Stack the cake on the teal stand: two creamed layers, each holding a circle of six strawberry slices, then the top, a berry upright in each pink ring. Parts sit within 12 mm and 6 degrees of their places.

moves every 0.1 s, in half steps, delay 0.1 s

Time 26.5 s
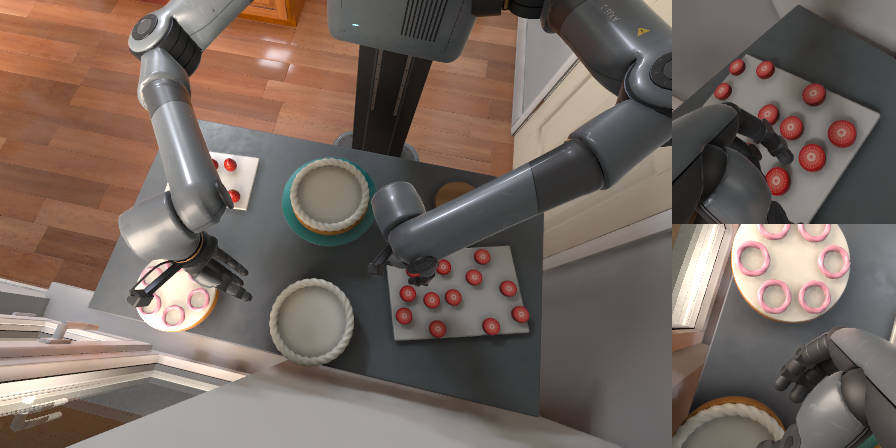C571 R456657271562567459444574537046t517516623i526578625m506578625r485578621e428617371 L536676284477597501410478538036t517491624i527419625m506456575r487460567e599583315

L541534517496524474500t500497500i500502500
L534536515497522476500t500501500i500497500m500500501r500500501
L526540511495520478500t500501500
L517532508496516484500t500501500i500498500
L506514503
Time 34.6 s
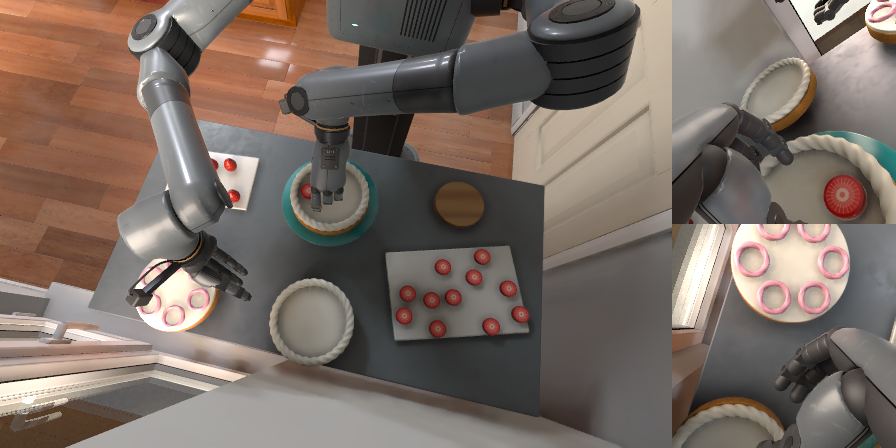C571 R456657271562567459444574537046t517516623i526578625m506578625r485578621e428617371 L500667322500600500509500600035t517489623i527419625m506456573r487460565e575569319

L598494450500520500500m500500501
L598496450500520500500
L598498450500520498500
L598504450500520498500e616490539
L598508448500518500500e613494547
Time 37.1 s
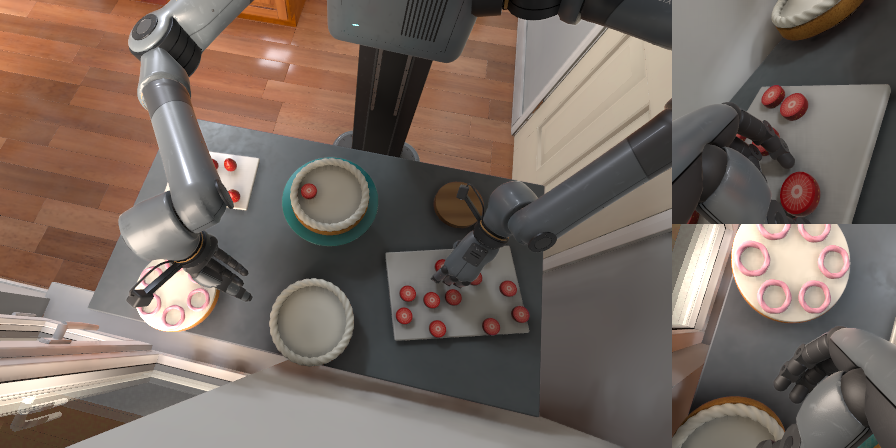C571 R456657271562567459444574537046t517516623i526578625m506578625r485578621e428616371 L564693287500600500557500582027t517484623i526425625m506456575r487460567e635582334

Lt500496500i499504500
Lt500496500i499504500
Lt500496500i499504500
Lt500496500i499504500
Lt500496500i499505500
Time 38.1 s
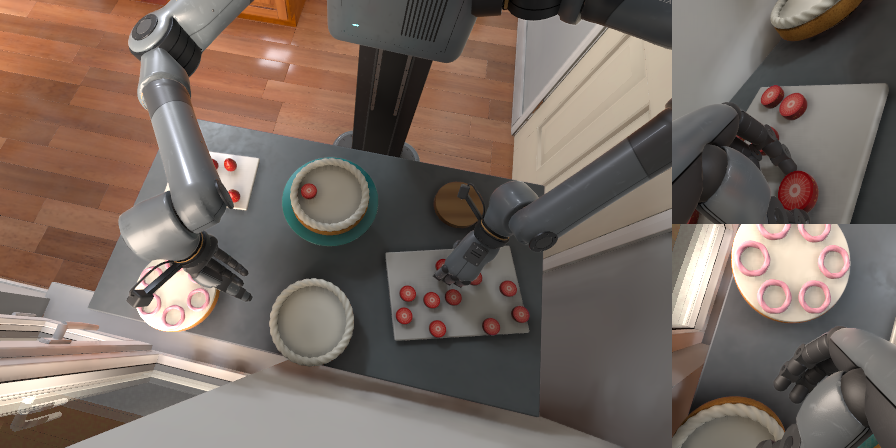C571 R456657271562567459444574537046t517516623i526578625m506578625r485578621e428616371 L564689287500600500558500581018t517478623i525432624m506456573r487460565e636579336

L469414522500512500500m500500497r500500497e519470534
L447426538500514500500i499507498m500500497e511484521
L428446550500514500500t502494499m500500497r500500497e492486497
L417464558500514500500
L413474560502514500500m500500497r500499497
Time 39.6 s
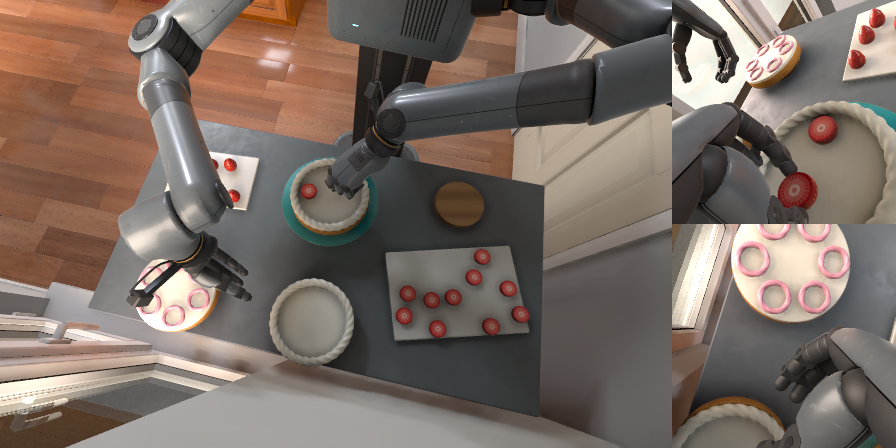C571 R456657271562567459444574537046t517516623i526578625m506578625r485578621e428617370 L503665331500600500585500553015t517476623i525433625m506456566r487459558e594573317

L452532535500508500500
L480540515
L496526503
hold
L502500500
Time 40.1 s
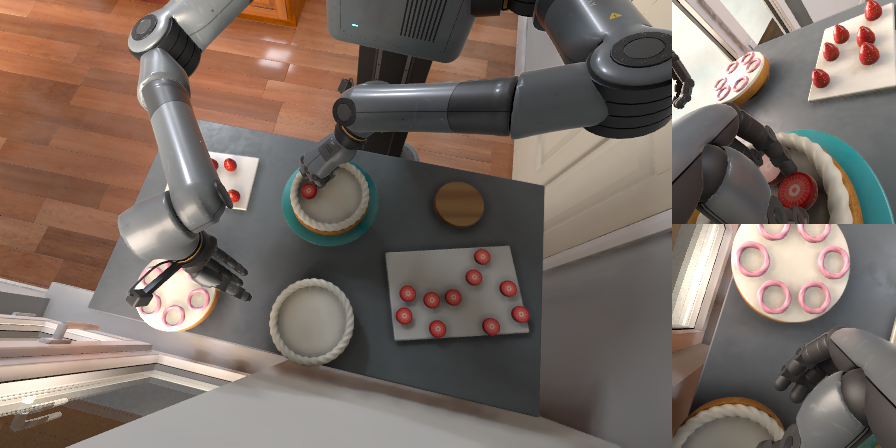C571 R456657271562567459444574537046t517516623i526578625m506578625r485578621e428617371 L494672337501600500587499549015t517476623i525434624m506456566r487459558e584578315

hold
L500502502t500496499i500503499m500500499r500499500
L500506502t500499500i500501500m500500499r500499500
L501508504t500501500i500499500m500500501r500501500
L500506502t500502500i500499500m500500501r500501500
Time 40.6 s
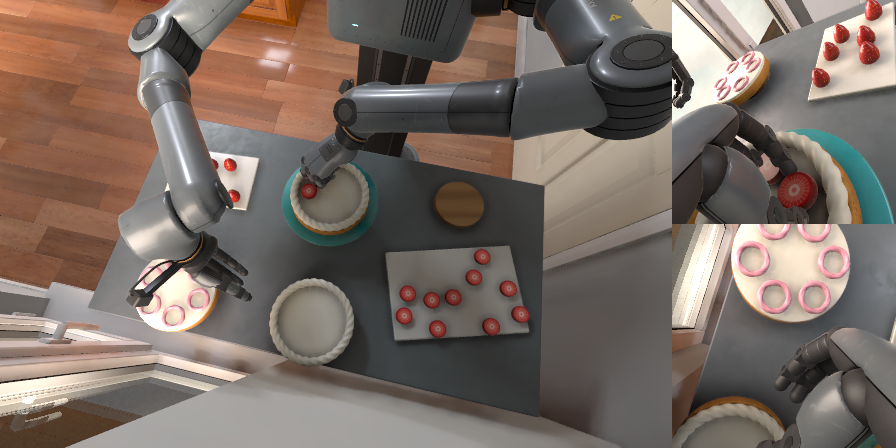C571 R456657271562567459444574537046t517516623i526578625m506578625r485578621e428617370 L494673338500600500587499549016t516477623i525433625m506456565r487458558e584579315

Lt500502500i500498500
Lt500502500i500498500
L500496500t501505500i501493500m500500501r500500501
L502486500t500510500i501486500m500500505r500501505e501484504
L502472500500498500500t500509500i501488500m500500506r500501506
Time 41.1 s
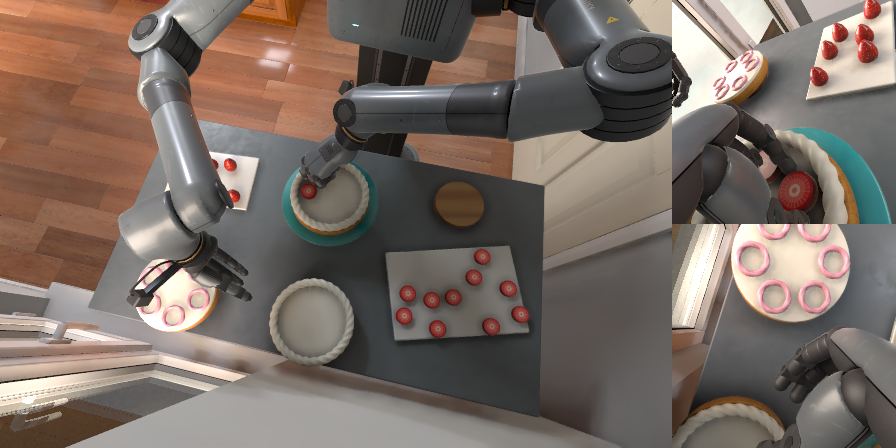C571 R456657271562567459444574537046t517516623i526578625m506578625r485578621e428617371 L494673338500600500587499549023t517481623i526428625m506456567r487459559e584578315

L507456493500492500500i501493500m500500506r500501506
L520448481500486500500i500499500m500500504r500500504
L540462454500480500500
L561482433500476500500
L570496424500472500500m500500501r500500501
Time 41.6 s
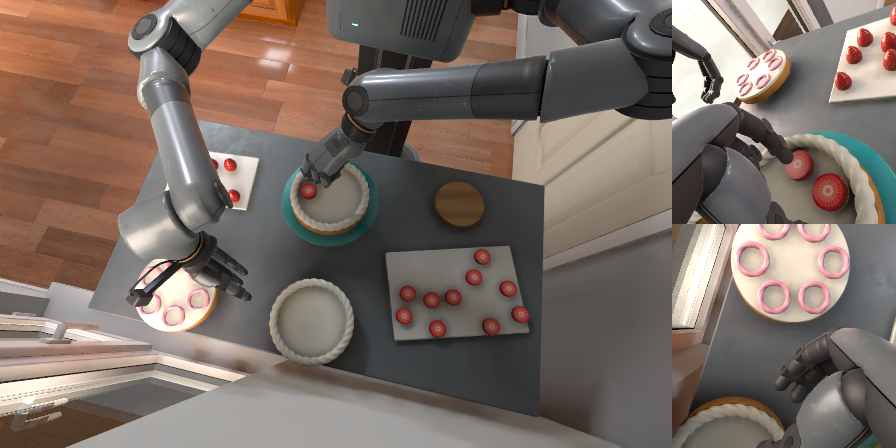C571 R456657271562567459444574537046t517516623i526578625m506578625r485578621e428616371 L500663331500600500580500560035t516489623i527419625m506456574r487460566e596572318

L572506422500472500500
L572508422500472500500
L570510424500472498500
L570512424500472498500e551500521
L570516424500472498500e545500520
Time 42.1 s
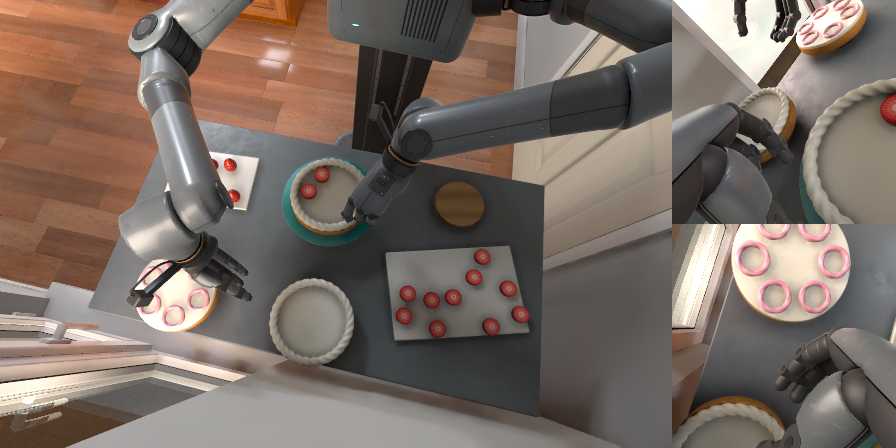C571 R456657271562567459444574537046t517516623i526578625m506578625r485578621e428616371 L518664312500600500564500577035t516489623i527419625m506456575r487460567e611572322

L568518424498472500500
L568522424498472500500
L568524424500472498500
L568526424500472498500
L569528426500472500500
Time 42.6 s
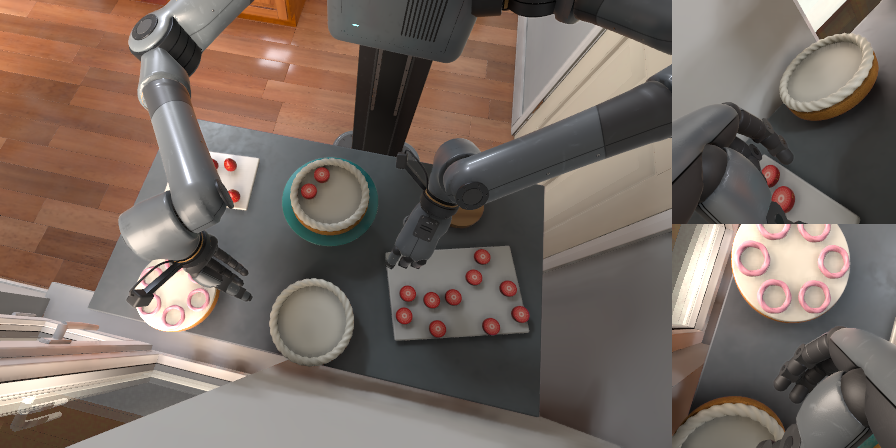C571 R456657271562567459444574537046t517516623i526578625m506578625r485578621e428617371 L538670288500600500539500592035t516489623i527419625m506456575r487460567e623576327

L567530428500472500500
L565540431500472500500e501516496
L556550438498474498500
L535556461498480498500
L514554484500486500500
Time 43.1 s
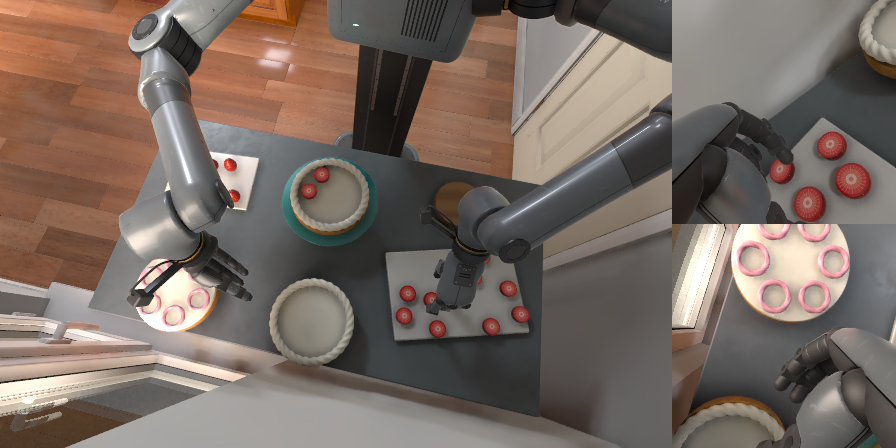C571 R456657271562567459444574537046t517516623i526578625m506578625r485578621e428617371 L555681270500600500515500599035t516489623i527419625m506456575r487460567e623582325

L504534497500492500500
hold
hold
L498498500498500500500
hold
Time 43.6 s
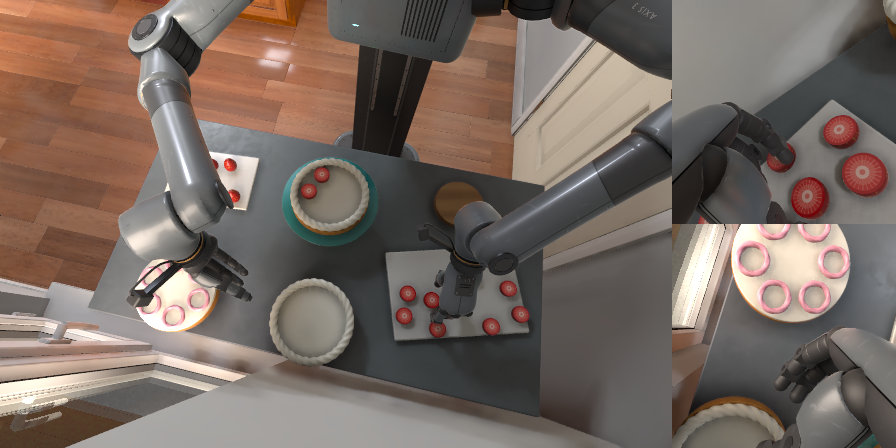C571 R456657271562567459444574537046t517516623i526578625m506578625r485578621e428617371 L556687269500600500510500600035t516489623i527419625m506456575r487460567e622584324

hold
L500512500t501497500i500503500
L500524500t501495500i500505500
L500528500
L500522500t500496500i500505500
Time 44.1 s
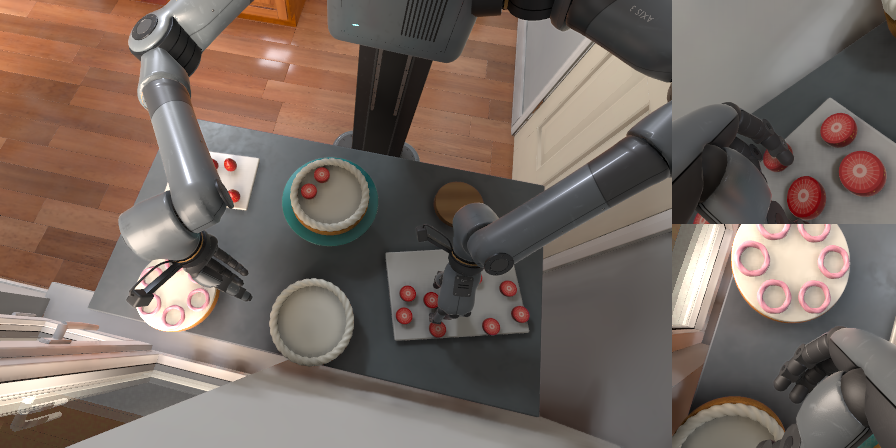C571 R456657271562567459444574537046t517516623i526578625m506578625r485578621e428617371 L556691269500600500510500600030t517486623i526422625m506456575r487460567e621586323

L500512500t500497500i500505500
Lt500497500i500505500
Lt500496500
Lt500496500i500505500
Lt500496500i500505500
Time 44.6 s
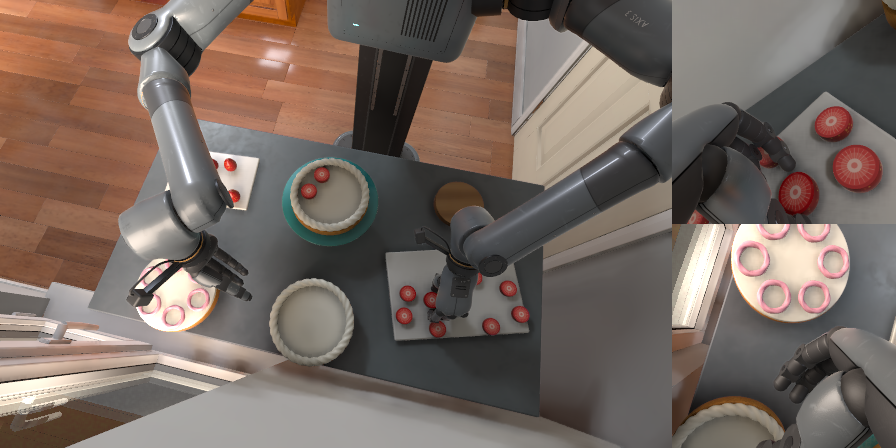C571 R456657271562567459444574537046t517516623i526578625m506578625r485578621e428617371 L556693269500600500510500600023t517482624i526427625m506456575r487460567e620587322

Lt500496500
Lt500496500i500505500
L500502502t500499500i500501500
Lt500496499i499505499m500500499r500500499
Lt501494499i500507498m500500497r500500497
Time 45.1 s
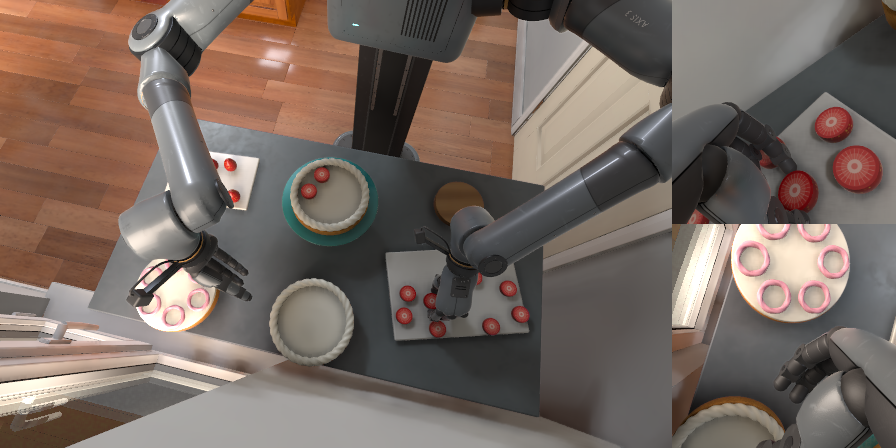C571 R456657271562567459444574537046t517516623i526578625m506578625r485578621e428617371 L556692269500600500510500600019t517479624i526430625m506456575r487460567e620587322

hold
Lt501494499i500507498m500500497r500500497
Lt501494499m500500497r500500497
L500496500m500500497r500500497
L495478505500496500500m500500497r500500497
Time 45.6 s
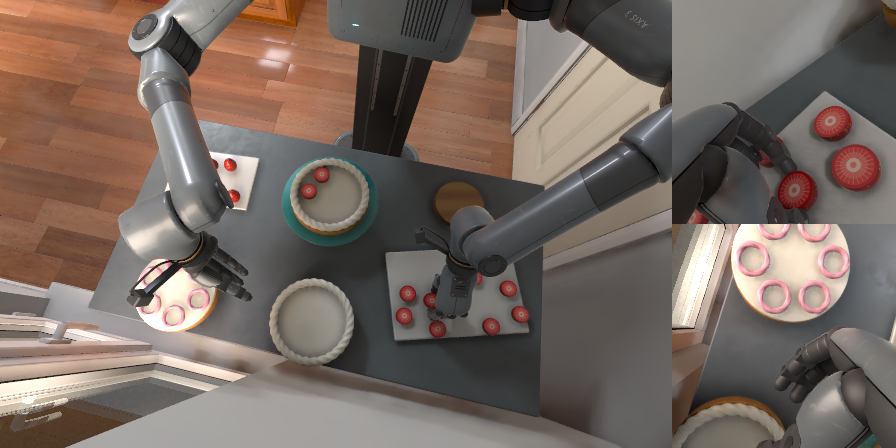C571 R456657271562567459444574537046t517516623i526578625m506578625r485578621e428617371 L556693269500600500510500600017t517477623i525432624m506456570r487460562e620587322

L484456512500490500500t501497500i500504500m500500497r500499498
L460448530500480500500i500503500
L439448545500470500500m500500499e459480483
L428452552500464498500m500500501r500500501
L425456555500462498500t500495499i500504499
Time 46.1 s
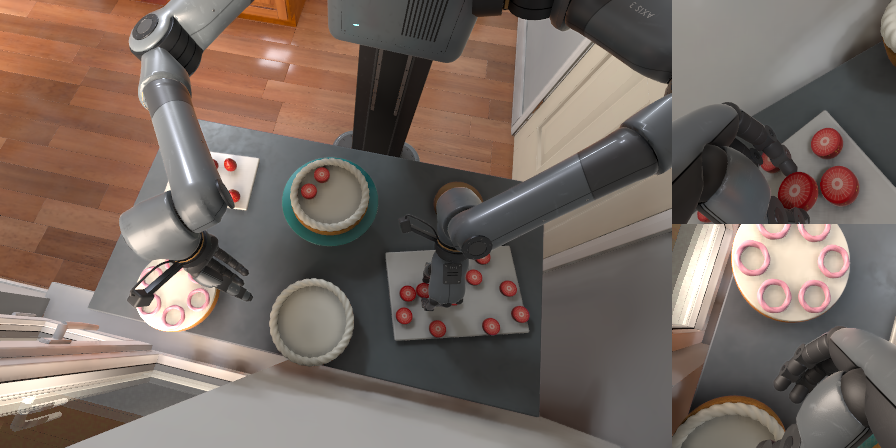C571 R456657271562567459444574537046t517516623i526578625m506578625r485578621e428616370 L546681276499600500492500600017t517478624i525433625m506456567r487459560e614582320

L425458557502464500500i499505499
L425458557500464500500t500494499r500499499
L425462557500464500500t501494499i500506499m500500499
L423466557500464500500i499507498m500500498r500499498
L421468559502464500500t501493499
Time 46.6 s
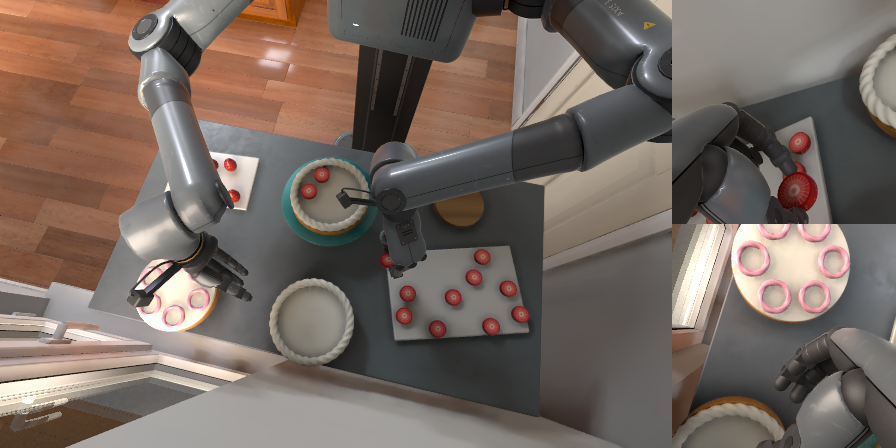C571 R456657271562567459444574537046t517516623i526578625m506578625r485578621e428616371 L526670292500600500458500591016t516477623i525433625m506456568r487458560e592582315

L421470559502464500500m500499498
L423472559500464498500r500500499
L423476559500464498500e397504514
L421480559500464500500e396492524
L421488559500464502500e396486534
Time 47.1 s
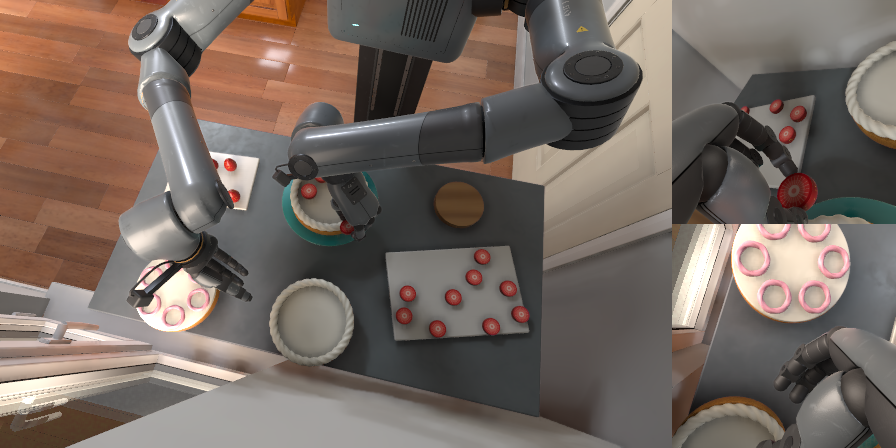C571 R456657271562567459444574537046t517516623i526578625m506578625r485578621e428617370 L505663308501600500429500571015t516476623i525434624m506455565r487458558e565583317

L432516552500466500500e408508535
L449542539500468500500e427536528
L473552522500480502500
L493548505500494502500
L502530500t502495499i500504499
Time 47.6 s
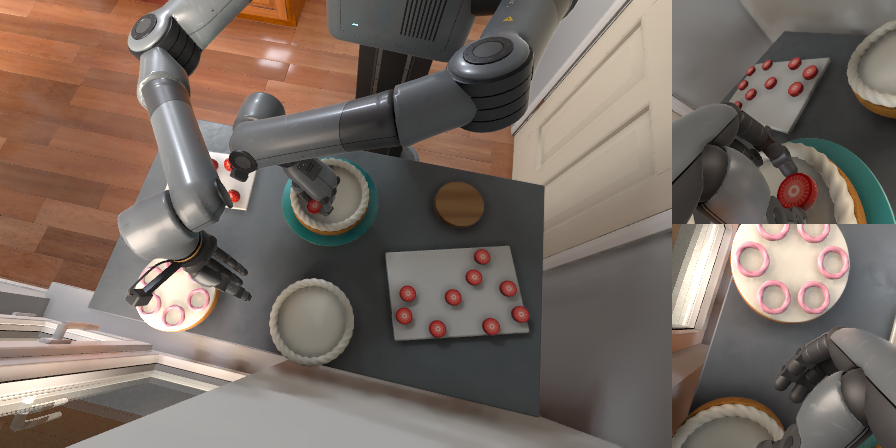C571 R456657271562567459444574537046t517516623i526578625m506578625r485578621e428616371 L491670319500600500414500550015t516476623i525434624m506455565r487458558e548589323

Lt502496500i500503500m500501501r500500501
Lm500501502r500500502
Lr500501502
L500500500t501497499i500503499
L500506502t500499500i500501500m500500499r500500499
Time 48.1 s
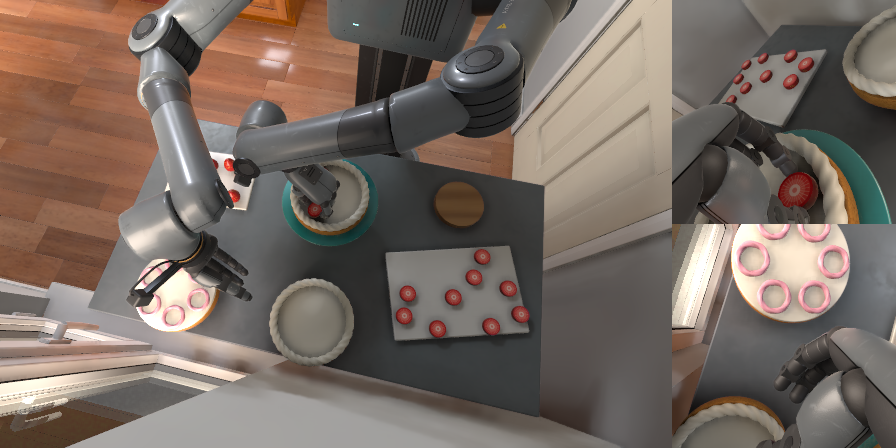C571 R456657271562567459444574537046t517516623i526578625m506578625r485578621e428616371 L491673319500600500414500550015t517476624i525433625m506456567r487458560e548590323

L501510504t500501500i500499500
L501506504t500501500i500499500
Lt500502500i500498500
Lt500502500i500498500
L502496500t500506500i501493500m500500501r500500501
